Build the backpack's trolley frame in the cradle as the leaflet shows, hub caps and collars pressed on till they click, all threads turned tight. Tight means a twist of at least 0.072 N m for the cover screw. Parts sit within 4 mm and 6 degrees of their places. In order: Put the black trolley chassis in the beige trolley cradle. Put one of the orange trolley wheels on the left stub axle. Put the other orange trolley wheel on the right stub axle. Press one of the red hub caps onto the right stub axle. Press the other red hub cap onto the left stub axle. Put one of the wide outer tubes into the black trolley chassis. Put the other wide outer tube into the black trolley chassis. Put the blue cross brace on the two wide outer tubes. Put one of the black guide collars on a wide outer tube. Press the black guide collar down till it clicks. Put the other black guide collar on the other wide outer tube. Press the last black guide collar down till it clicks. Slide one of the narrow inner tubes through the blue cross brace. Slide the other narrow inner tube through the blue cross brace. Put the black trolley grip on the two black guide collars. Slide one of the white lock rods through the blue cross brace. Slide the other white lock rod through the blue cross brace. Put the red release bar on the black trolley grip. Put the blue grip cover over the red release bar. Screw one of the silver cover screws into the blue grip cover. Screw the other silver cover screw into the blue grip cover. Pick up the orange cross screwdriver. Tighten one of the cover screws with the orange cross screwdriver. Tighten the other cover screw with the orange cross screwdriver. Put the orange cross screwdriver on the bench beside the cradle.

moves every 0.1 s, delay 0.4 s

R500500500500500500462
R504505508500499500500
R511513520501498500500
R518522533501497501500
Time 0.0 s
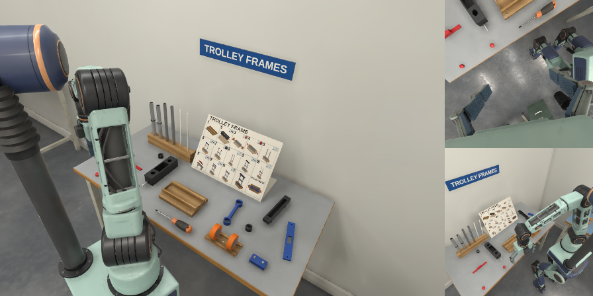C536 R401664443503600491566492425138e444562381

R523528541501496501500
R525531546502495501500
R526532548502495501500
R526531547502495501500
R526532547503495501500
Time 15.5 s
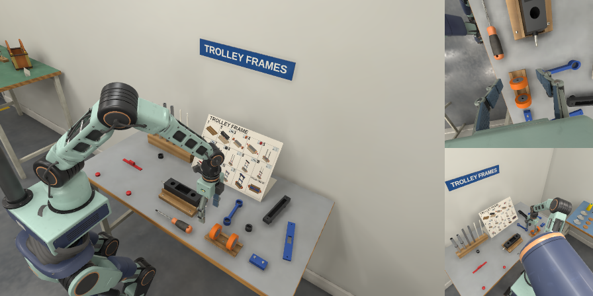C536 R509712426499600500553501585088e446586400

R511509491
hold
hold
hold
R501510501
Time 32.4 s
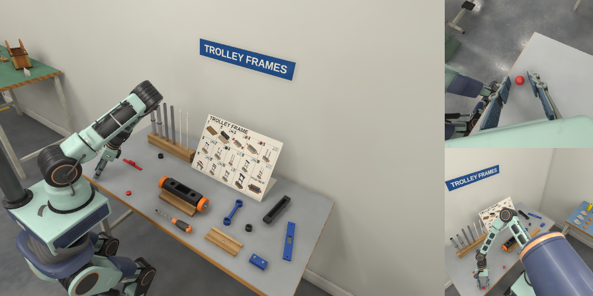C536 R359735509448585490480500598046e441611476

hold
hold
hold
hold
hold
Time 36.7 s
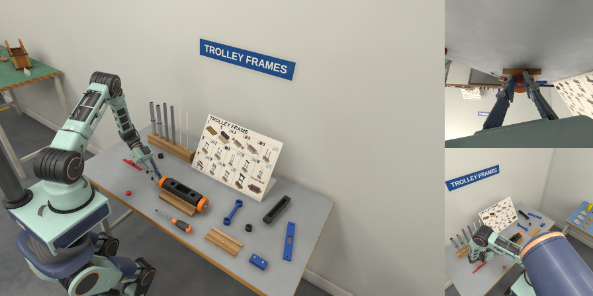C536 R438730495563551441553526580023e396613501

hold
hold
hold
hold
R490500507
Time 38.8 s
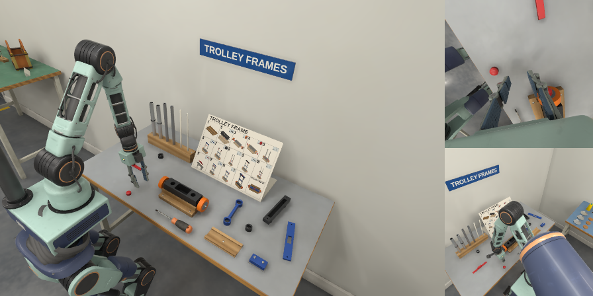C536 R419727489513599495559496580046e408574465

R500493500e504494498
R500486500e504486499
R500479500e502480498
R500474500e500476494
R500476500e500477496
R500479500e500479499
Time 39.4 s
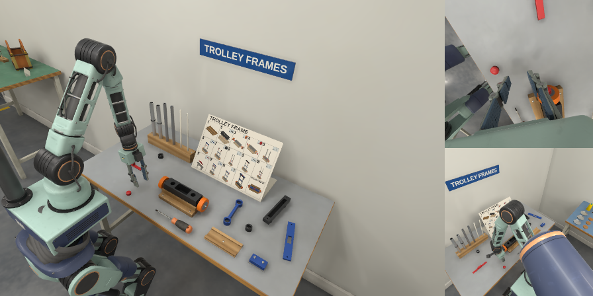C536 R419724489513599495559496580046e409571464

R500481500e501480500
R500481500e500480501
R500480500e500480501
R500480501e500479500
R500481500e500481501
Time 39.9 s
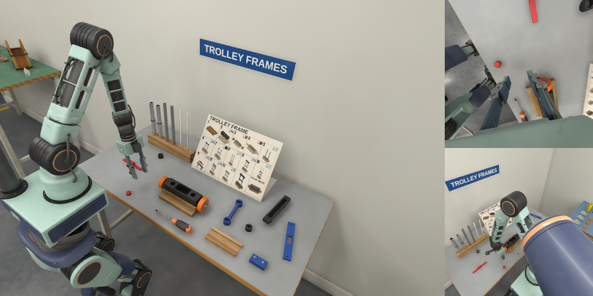C536 R418710489513599494559496580046e409559462

R500482500e500481503
R500487500e500485507
Re500492505
hold
hold
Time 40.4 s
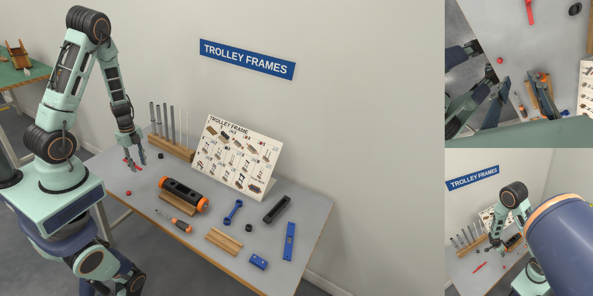C536 R418699489513599495559496580046e409548463

hold
R500499500
hold
B501496498
B502491496
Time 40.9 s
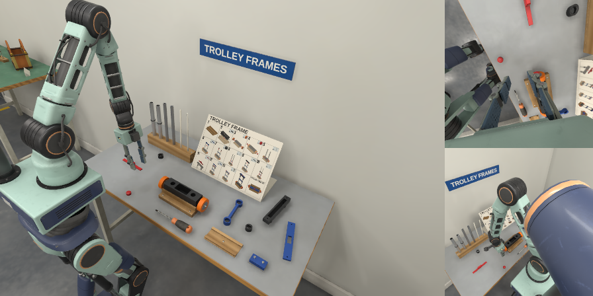C536 R418699489513599494559496580046e409546464

B502489495
B501493497
hold
hold
hold
hold
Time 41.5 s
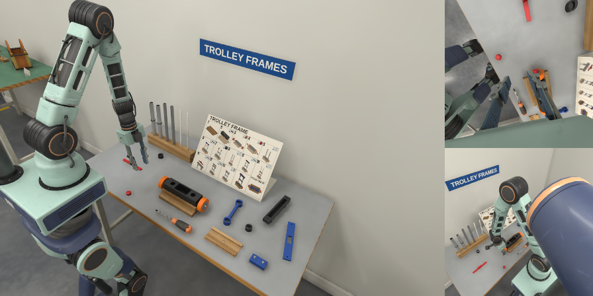C536 R423699487513599494560496580046e413546462

R494511497508502507500
R486522493517504516500
R481530489524506523500e541522501
R478533489527507527500e570543496
R479533489527507528500e590563481
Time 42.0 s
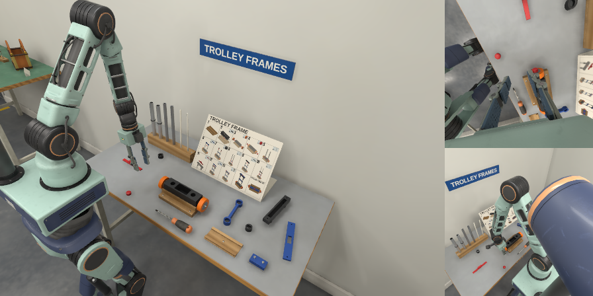C536 R421701487510600498561495579046e414547463

R478530489525506528500e592577463
R480526489520505523500
R485523491513503515500
R490516495506502508500
R497506498
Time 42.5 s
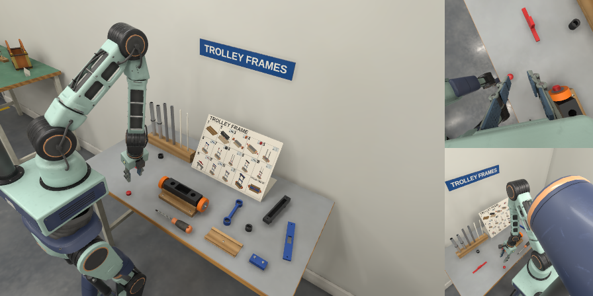C536 R412716481468587537571496570046e451573457

R500501499500500500500
hold
hold
R500506500
R500514500
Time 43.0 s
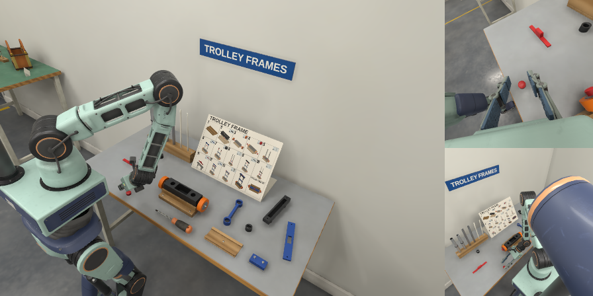C536 R406725478454572552575500566046e463590450

R500518500
R500518500
R500515500
R500511500500500500500
R501507500
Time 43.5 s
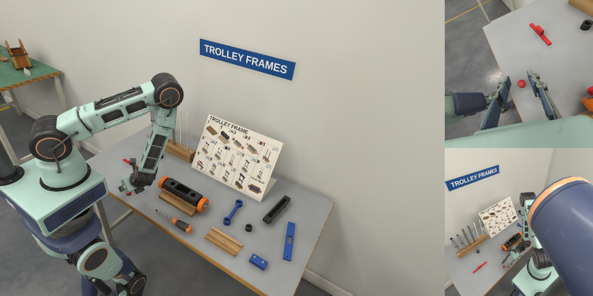C536 R406730478454572552575500566046e465596450

R500504500
R500501500
hold
R500500500500500500465
R500500500
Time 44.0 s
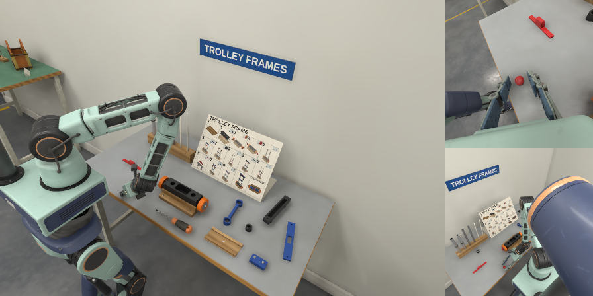C536 R406735478454572552575500567046e466602451

hold
hold
hold
hold
hold
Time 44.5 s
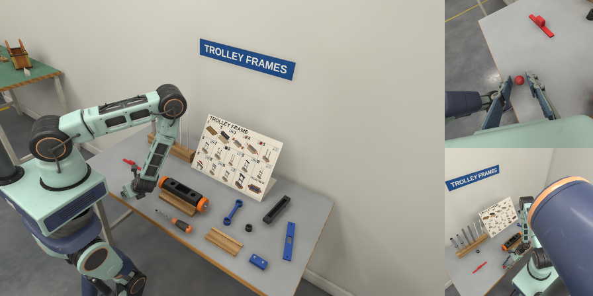C536 R406735478454572552575500567023e466602451

hold
R503485500
R510470499499502502500
R527466497494511508500
R544469496490520515500
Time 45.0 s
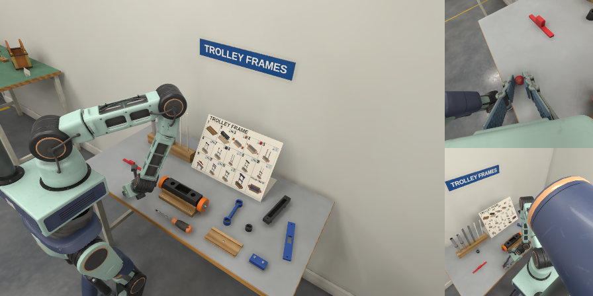C536 R406735478454572552575500566023e466602451

R554471496489524519500e489468492
R558472495488526520500e488474499
R557473495488526520500
R558473495488526521500
R559473495488526522500
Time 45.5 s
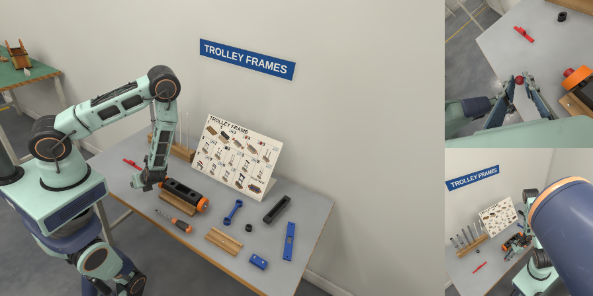C536 R424718477455571554587522544023e461581446

R559475494488525521500
R561477493488525521500
R560481493489525521500
R561485491489525522500
R562490490489525522500
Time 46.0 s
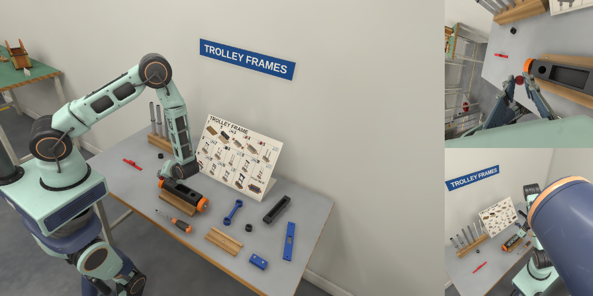C536 R459702475456568558577562487023e457574446

R563499488488525522500
R561508485489524522500
R557519482489524522500
R552529479489525522500
R538539473489525523500
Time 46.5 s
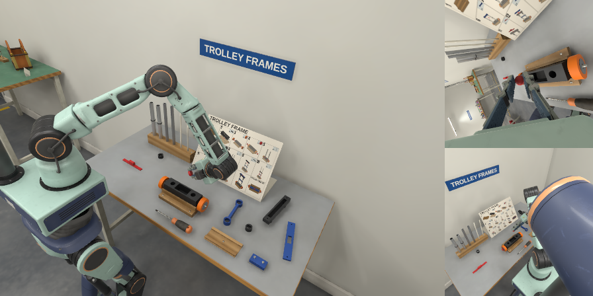C536 R493697471456565562532576443023e464585444

R523546468489524523500
R501548467490523521500
R484546469491520519500
R476536479494513512500e500512490
R477523491
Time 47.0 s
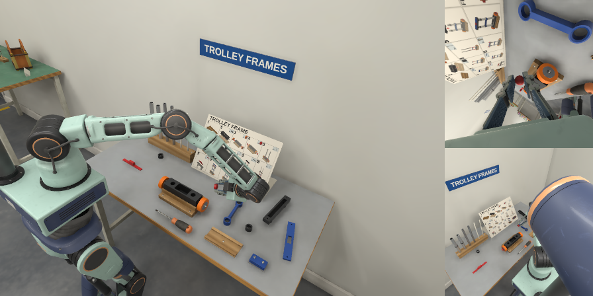C536 R513716458457561566472561426023e474619429

R487510498
hold
R500501500
hold
R499500500
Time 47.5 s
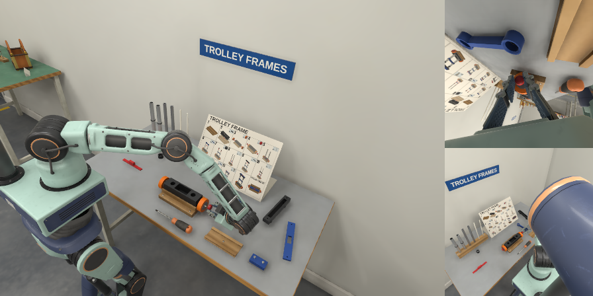C536 R504729450460560569452550428023e474625425

R497500501
R495500503
R492500506
R490500507
R489500507
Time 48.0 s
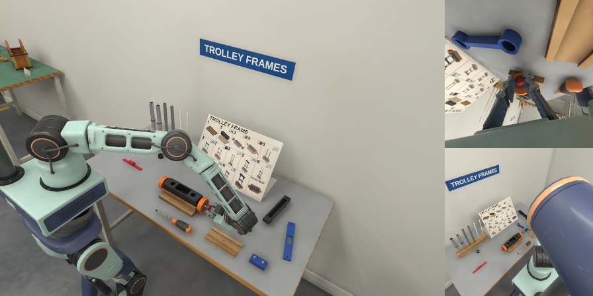C536 R504729450459560568453550428023e474625425

R489500507
R489501508
hold
hold
R494501504
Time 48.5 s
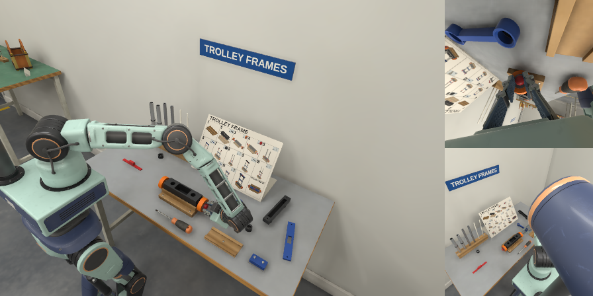C536 R501729452461562569452550428023e474621429

R498501501
R500501499
R502501498
hold
hold
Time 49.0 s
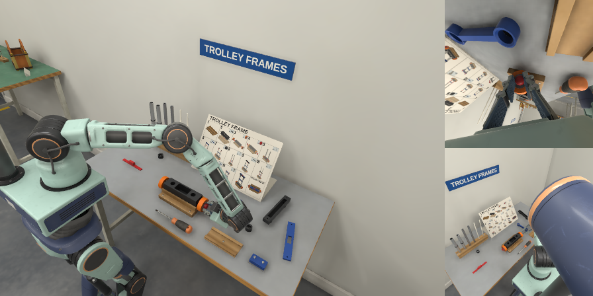C536 R501729452460561568453550428023e474622428

hold
R501500499500500500515
hold
hold
hold
hold
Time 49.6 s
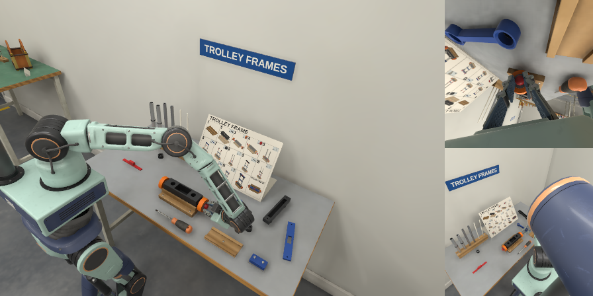C536 R501729452459560569452550428024e474624427

hold
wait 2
Re501498494
Re501493485
R500500499e501492481
Re501494479
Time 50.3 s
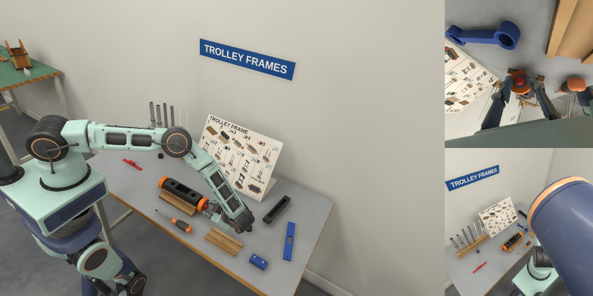C536 R502729452459560569452550428038e474624427

Re500494478
Re500496479
hold
Re501499493
hold
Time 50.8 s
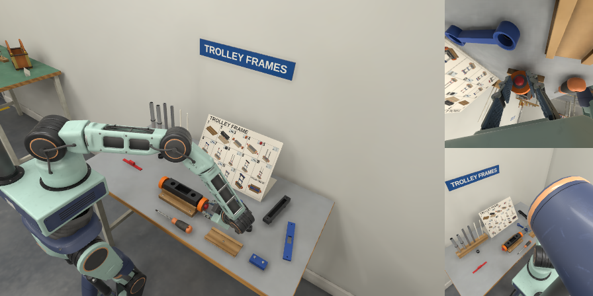C536 R502729452459560569452550428038e475620417

hold
hold
R512499492
R522495485500500499507
R517486488497503493500
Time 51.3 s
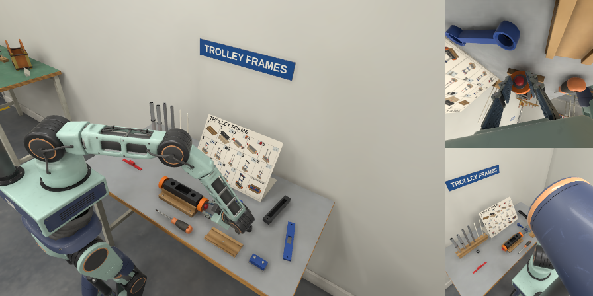C536 R502729451459560569452550428038e475619413

R505476497494506487500
R499470502493506484500
R498468502492506482500e485424506
R497463503490507479500e475418505
R494458504488508477500e464417506
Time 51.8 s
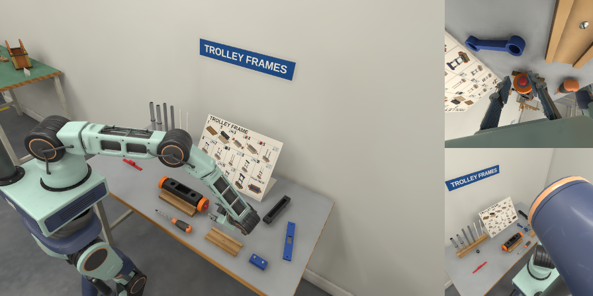C536 R508723448469566568454552428045e474610413

R492459505487508478500e459426505
R493464504487507481500
R495467503488506482500e462454495
R496469503489505483500
R495472501490505485500
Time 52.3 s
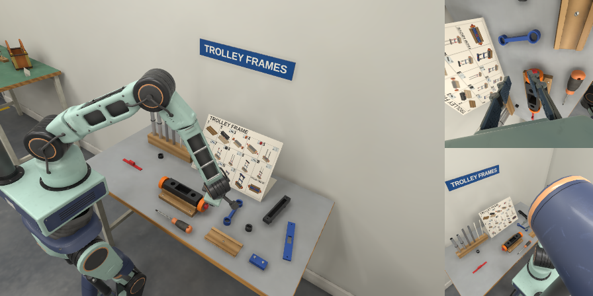C536 R506701450513583554467555423045e459567415

R495476502491505488500e472475530
R497484502494503492500
hold
R502500498
R502500499500500500500
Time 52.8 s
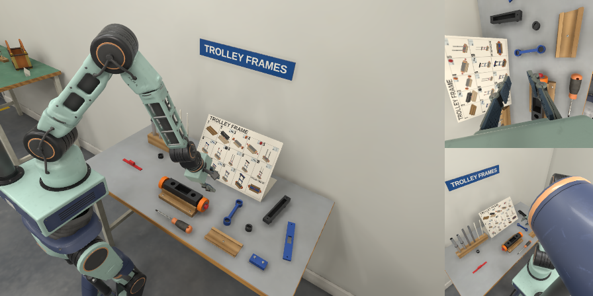C536 R503686451540584537474549417045e440547418

R500500501
hold
hold
R501500501
R502499504499500500500
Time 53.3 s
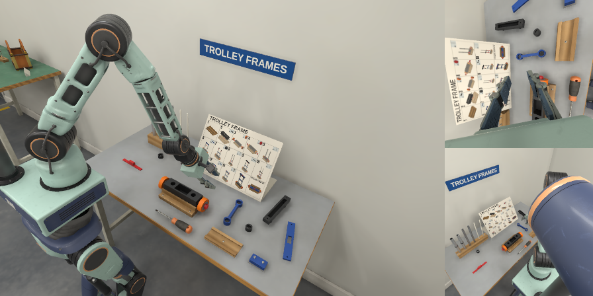C536 R503685451543583535475548416045e438546422

R502497508497501500500
R503495512496502500500
R503492517495502501500
R501490522494502501500
R497488528493502501500
R492486534493503502500
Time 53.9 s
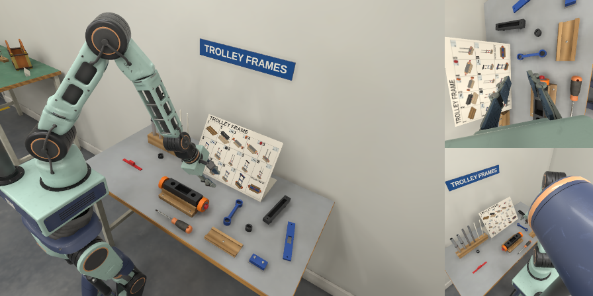C536 R504683454544584532474545415045e436545425

R486484539493503503500
R478482543494502504500e477491520
R467481547495502506500e474491519
R458480548495502507500e472492516
R449480548496501509500e472492513
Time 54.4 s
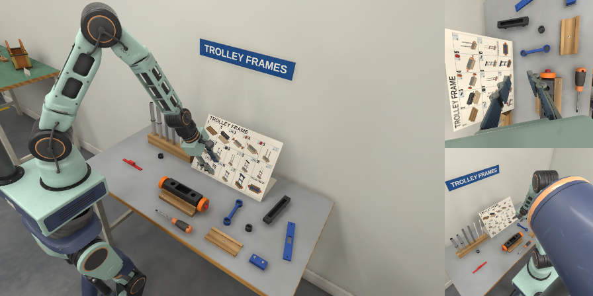C536 R501676470542589519469534411045e427541436

R441480546496500510500e473492510
R434481542496499511500e474493507
R430481538497498512500e475494504
R430481532497497512500e477495501
R432481526497497512500e480495499
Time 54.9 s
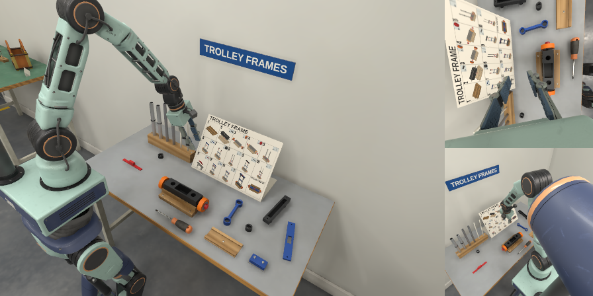C536 R474665495530595509463520409045e411536444

R437483519497497512500e483496498
R445485514498496510500e487497498
R456488509498497508500e490498498
R469491506499498506500
R483496503499499504500
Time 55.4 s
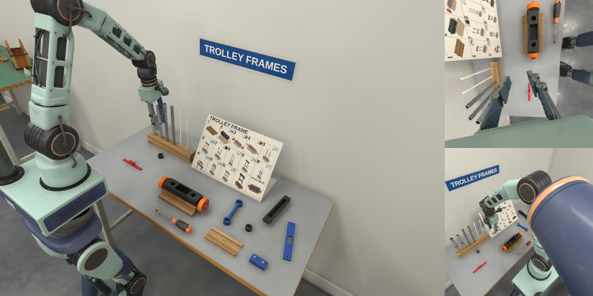C536 R433654510508600502465504406045e398533444

R494498501
hold
hold
hold
R500501500
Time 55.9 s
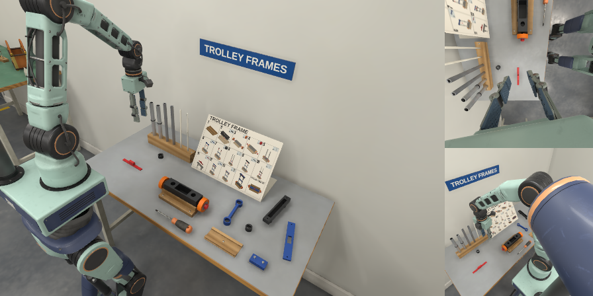C536 R421650512500600500468500405045e395533443

hold
hold
hold
hold
R500503514
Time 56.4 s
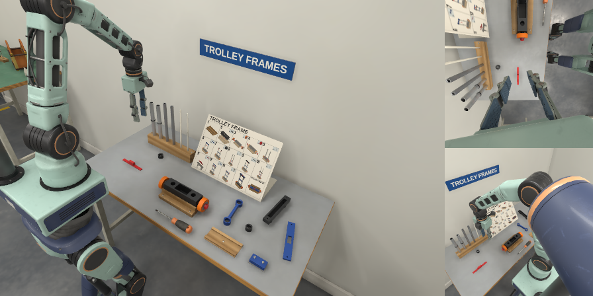C536 R421651512500600500468500405045e395533443

R499505529
R499508544500499500500
R499509552
R498509555
R498509555
R499509555
R499509556
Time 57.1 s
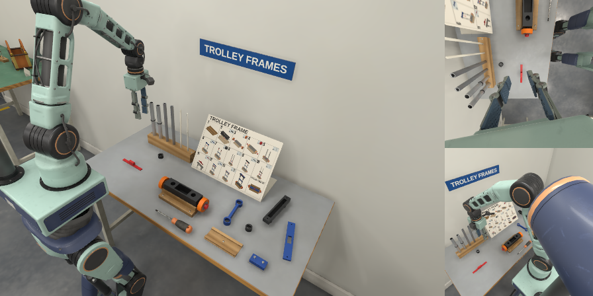C536 R420653526500600499468499405045e399539457

R499509556
R499508556
R499508556
R499510553
R499513540502499500500
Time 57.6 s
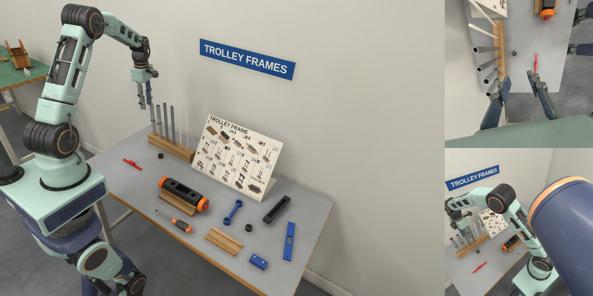C536 R418658557500600499468499405045e401556480

R500514525
R500508512
R500502504501500500500
hold
hold
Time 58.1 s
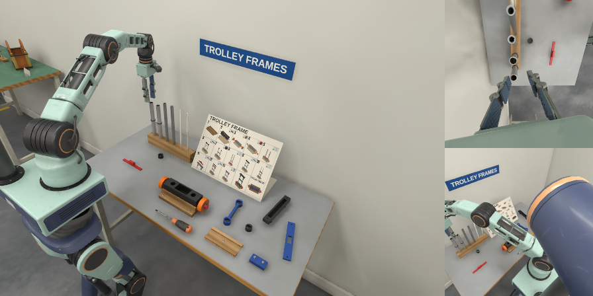C536 R416664582500600499469499405045e401582498

hold
hold
hold
hold
hold
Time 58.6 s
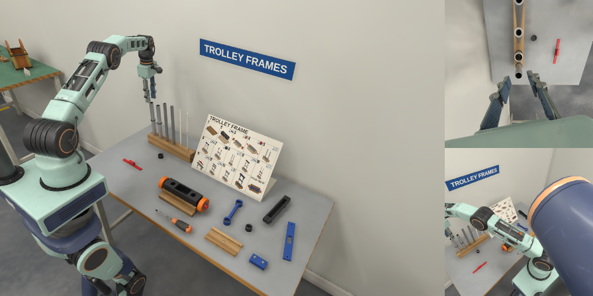C536 R416665584500600500469500405045e401583498

R500507501500501500500
R500515501
R500519500
R500518500
R500514500500500500500
R500510500
R500506500
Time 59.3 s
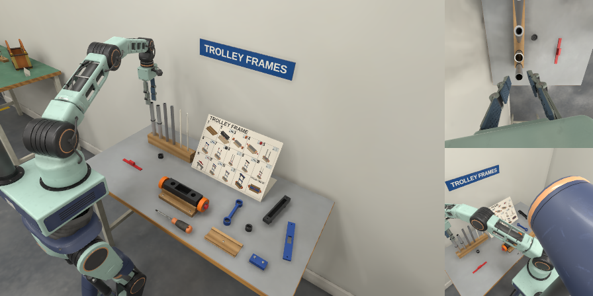C536 R416671584500600500468500405045e401585499

R500503500
hold
hold
R500500500500500500465
hold
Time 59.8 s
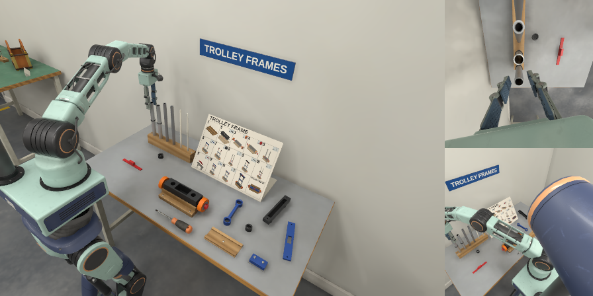C536 R416676584500600500468500405045e401587500

hold
hold
hold
hold
hold
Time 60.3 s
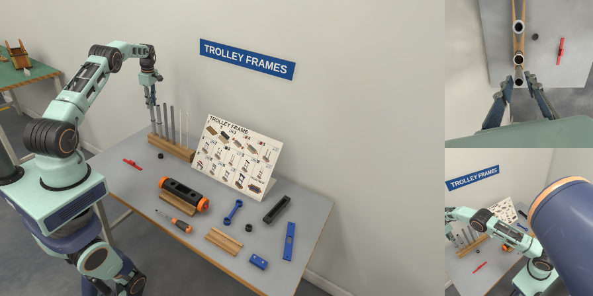C536 R416676584500600500468500405021e401587500

hold
R500483500
R500466500
R500454499
R498454497
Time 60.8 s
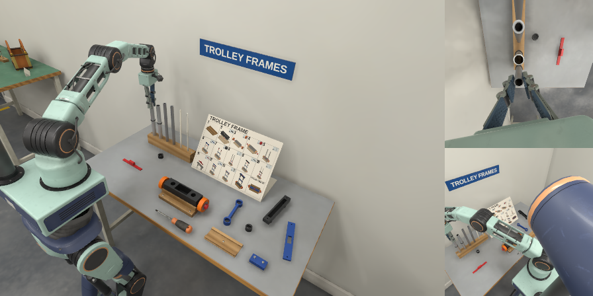C536 R416676584500600500468500405021e401587500

R493464484
R487477469
R486485456
R488491447
R496497440
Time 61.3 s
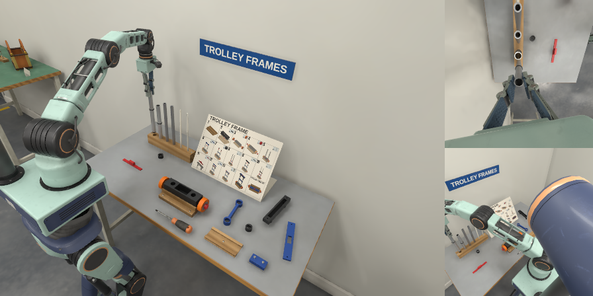C536 R415655582500600500468500405021e400576495

R507499436
R517500437
R524501438
R528502440
R530502442
